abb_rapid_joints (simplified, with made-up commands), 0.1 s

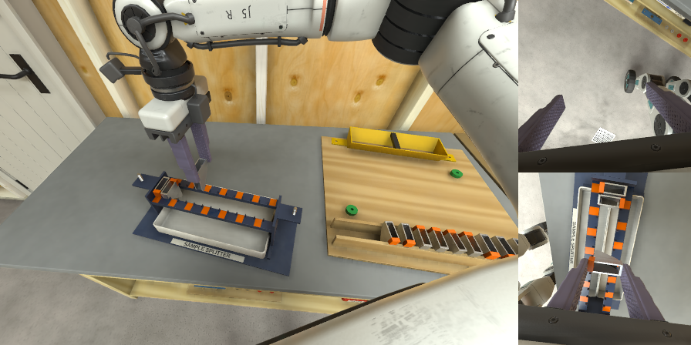R joints 109 7 -102 78 -69 86 10, 471 8 219, -1 0 -100, 85 -53 0, 51. L joints 60 133 -52 136 114 -86 26, 180 450 235, 0 0 -100, 29 -96 0, 128. Torso joints 393. Base. Head -17 48. Camera 145 -23 540, 63 -20 -75, -30 -96 0
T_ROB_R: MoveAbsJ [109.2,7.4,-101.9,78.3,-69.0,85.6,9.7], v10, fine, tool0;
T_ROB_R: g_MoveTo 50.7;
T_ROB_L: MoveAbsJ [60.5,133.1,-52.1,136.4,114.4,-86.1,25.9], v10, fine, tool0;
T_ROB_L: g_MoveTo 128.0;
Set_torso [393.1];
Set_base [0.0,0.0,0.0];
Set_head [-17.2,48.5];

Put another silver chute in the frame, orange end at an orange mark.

T_ROB_R: MoveAbsJ [106.7,-1.6,-101.8,65.1,-69.7,86.3,6.0], v600, fine, tool0;
T_ROB_R: g_MoveTo 40.8;
T_ROB_L: MoveAbsJ [60.5,133.1,-52.2,136.3,114.5,-86.1,25.8], v10, fine, tool0;
Set_head [-17.1,48.5];
